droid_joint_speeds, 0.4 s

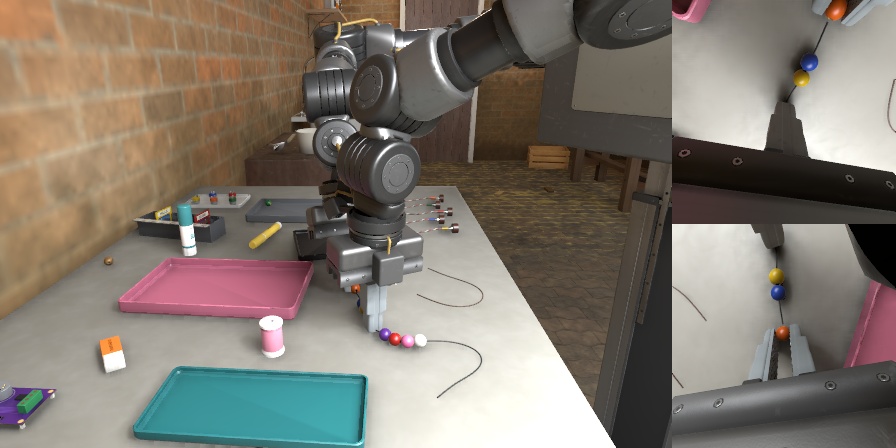R joints 88 27 -105 97 -55 2 75, 537 -111 18, 4 34 -94, 99 -11 0, 15. L joints 97 -6 -123 72 -55 18 80, 559 -8 14, -1 -7 -100, -100 3 1, 0. Torso joints 706. Base. Camera 808 463 331, -37 -87 -33, -92 40 -2

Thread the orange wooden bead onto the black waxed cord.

[-0.02, -0.12, 0.02, -0.08, -0.01, -0.01, 0.04, 0.91, -0.06, 0.27, 0.14, 0.18, 0.22, -0.08, -0.06, 1.00, 0.000, 0.000, 0.000, 0.000]
